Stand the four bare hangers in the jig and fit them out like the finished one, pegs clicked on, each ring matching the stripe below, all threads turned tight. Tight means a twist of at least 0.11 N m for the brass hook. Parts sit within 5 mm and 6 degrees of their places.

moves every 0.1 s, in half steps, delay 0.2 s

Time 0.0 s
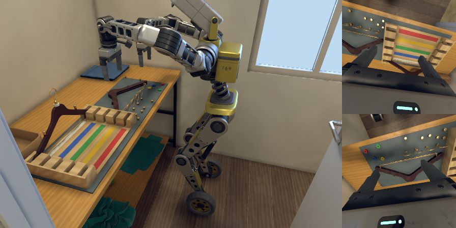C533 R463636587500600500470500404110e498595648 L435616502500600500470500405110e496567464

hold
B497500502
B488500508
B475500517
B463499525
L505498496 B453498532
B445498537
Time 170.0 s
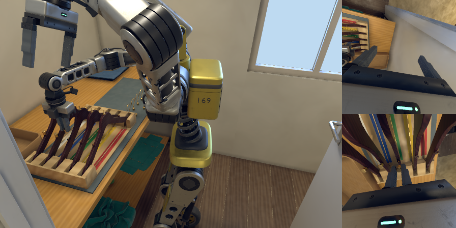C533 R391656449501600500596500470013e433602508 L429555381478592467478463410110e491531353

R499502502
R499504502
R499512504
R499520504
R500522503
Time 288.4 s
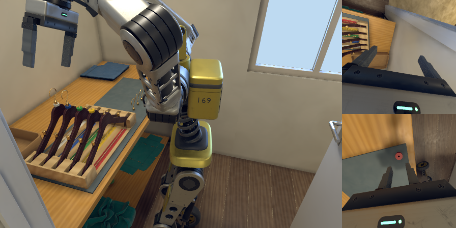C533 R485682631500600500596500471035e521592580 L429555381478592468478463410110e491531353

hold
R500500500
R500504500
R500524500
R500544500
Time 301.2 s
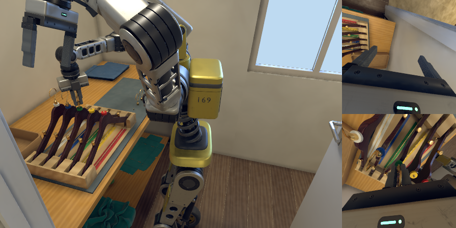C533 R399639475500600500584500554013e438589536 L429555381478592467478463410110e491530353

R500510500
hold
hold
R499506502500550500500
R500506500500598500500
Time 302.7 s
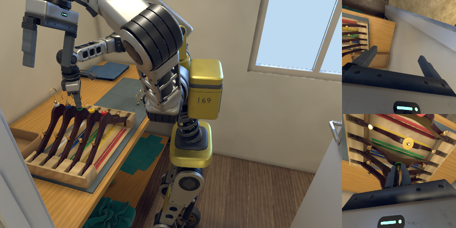C533 R399641475500600500492500400013e438590536 L429555381478592467478463410110e491531353

R499506502500618500500e500500500
R500506503500620500500
R500506503500620500500
R500506503500620500500e500498500
R500506503500620500500
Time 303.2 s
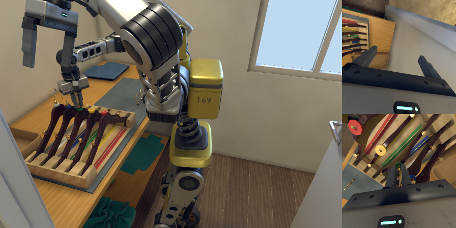C533 R399641475500600500413500451013e438590536 L429555381478592468478463410110e491530353

R500506503500612500500
R500506503500580500500
R500506503500544500540
R500506503500518500540
R500502503500506500528
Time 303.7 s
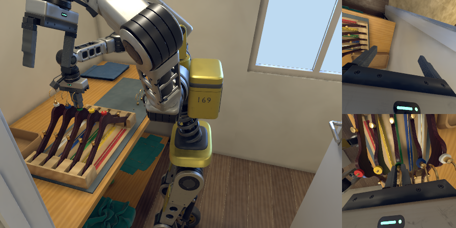C533 R399641475500600500405500531027e438590536 L429555381478592468478463410110e491530353

hold
R501500498500492500500
R498500499498450499500e502492501
R498500499498406499500
R500498500500384500500
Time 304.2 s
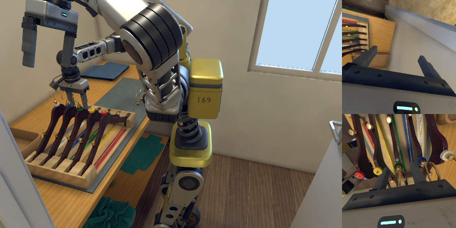C533 R399642475500600500400500508055e438590536 L429555381478592468478463410110e491531353

R501500498500380500500
R500500500500380500500e500500500
R499500502500380500500
R500500500500380500500
R500502500498380499500e500502500
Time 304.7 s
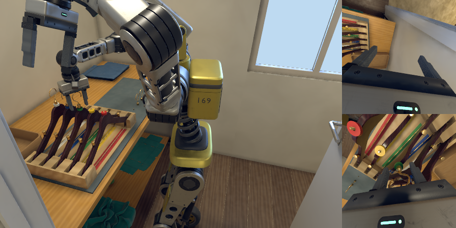C533 R399642475500600500440500420055e438590536 L429555381478592467478463410110e491531353

R500500500498380499500
R500500500500380500500
R500500500500380500500e502498501
R500500500500380500500
R500500500500380500500
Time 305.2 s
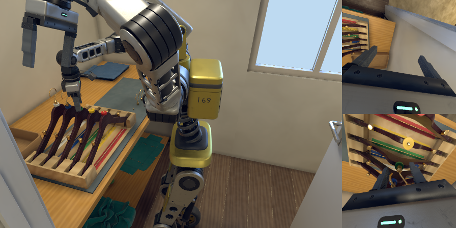C533 R399642475500600500546500411055e438591536 L429555381478592468478463410110e491531353

R500500500500380500500e500498500
R500500500500380500500
R500500500500380500500
R500502500500380500500
R500500500500380500500e500500500
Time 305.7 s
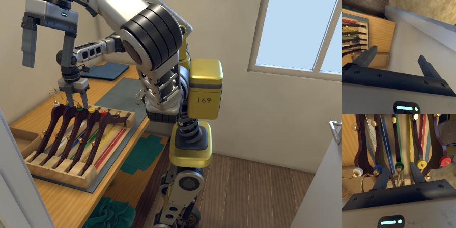C533 R399642475500600500599500514055e438591536 L429555381478592467478463410110e491531353

R500500500500380500500
R500500500500380500500
R500500500498380499500e499498502
R500500500498380499500
R500500500500380500500
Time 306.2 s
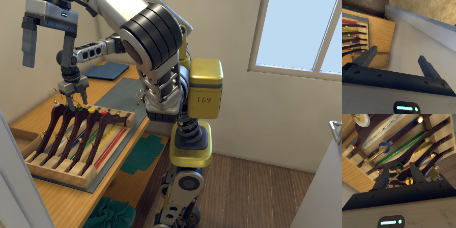C533 R399642475500600500531500595055e438591536 L429555381478592467478463410110e491530353

R500500500500388500500
R500500500500420500500e499496502
R500500500500458500460
R500500500499484502460
R500500500500496500460
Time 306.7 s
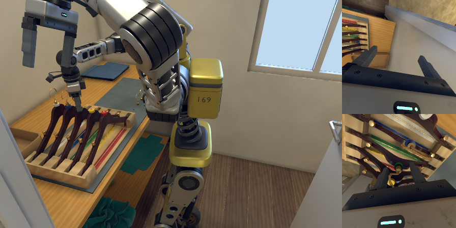C533 R399642475500600500459500591034e438591536 L429555381478592468478463410110e491530353

R500500500500500500481
hold
hold
R500500500500508500500
R500500500500550500500
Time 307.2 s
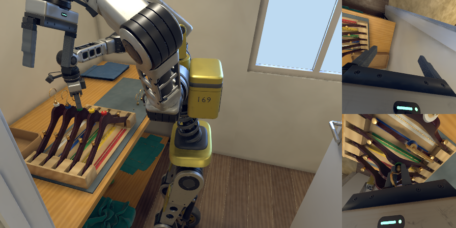C533 R399642475500600500459500591013e438591536 L429555381478592467478463410110e491530353

R500500500500594500500
R499500502500616500500e500496500 Le500502500
R499500502500620500500
R500500503500620500500
R502500501502620501500e501498498
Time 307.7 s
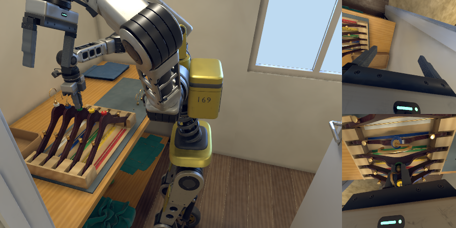C533 R399642475500600500537500593013e438591536 L429555381478592468478463410110e491530353

R502500501503620500500
R499500502501620498500
R500500503501620498500e502496501
R502500501501620498500
R502500501503620500500
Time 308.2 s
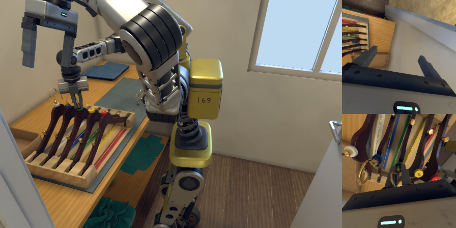C533 R399642475500600499600500507013e438591536 L429555381478592468478463410110e491531353

R500500503503620500500
R502500501501620498500e502494501
R502500501501620498500
R502500501501620498500
R502500501501620498500
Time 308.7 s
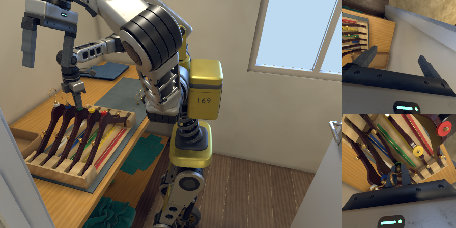C533 R399642475500600500549500413013e438590536 L429555381478592468478463410110e491531353

R502500501501620498500e500498500
R502500501501620498500
R502500501501620498500
R500500500500620500500e502496501
R500500500500620500500
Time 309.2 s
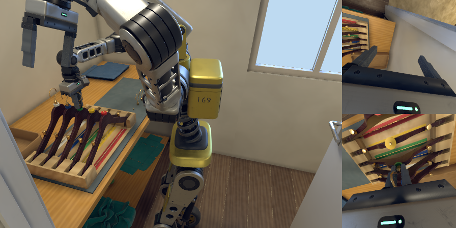C533 R399642475500600500443500418013e438591536 L429555381478592467478463410110e491530353

R500498500500620500500
R500498500500620500500e500496500
R500498500500614500500
R500498500500580500500
R500500500500542500540
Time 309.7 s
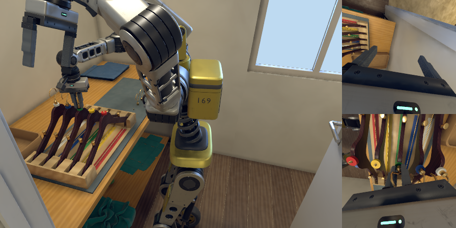C533 R399642475500600500402500521013e438590536 L429555381478592467478463410110e491531353

R500500500500518500540
R500500500500506500522
hold
hold
hold
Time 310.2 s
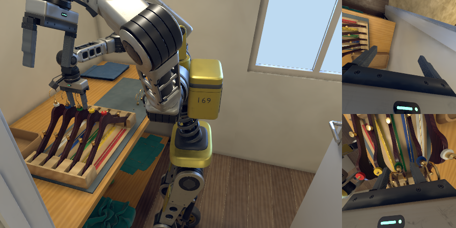C533 R399642475500600500406500534055e438590536 L429555381478592467478463410110e491531353

R500500500500450500500
R500500500500400500500e500498500
R500500500500380500500
R500500500500380500500
R500500500500380500500e500502500
R500500500500380500500
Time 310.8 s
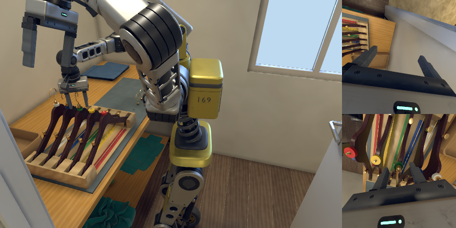C533 R399642475500600500416500445055e438591536 L429555381478592467478463410110e491530353

R500500500500380500500
R502500501498380499500e502496501
R500500500498380499500
R500500500500380500500
R500500500500380500500
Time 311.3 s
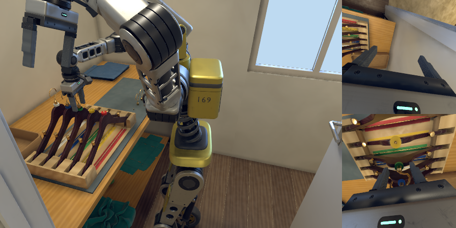C533 R399642475500600500502500400055e438590536 L429555381478592467478463410110e491530353

R500500500500380500500e501500498
R500500500500380500500
R500500500500380500500
R500500500500380500500e502496501
R500500500500380500500
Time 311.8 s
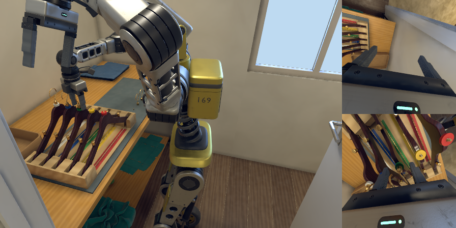C533 R399642475500600500595500469055e438591536 L429555381478592468478463410110e491531353

R500500500500380500500
R500500500500380500500
R500500500500380500500e502500501
R500500500500380500500
R500500500500380500500
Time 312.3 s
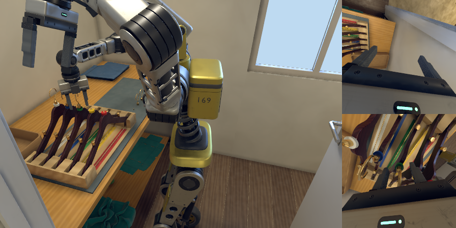C533 R399642475500600500577500564055e438591536 L429555381478592467478463410110e491531353

R500500500498380499500e502498501
R500500500498380499500
R500500500499380502500
R500502500500380500500e502500501
R500500500500388500500
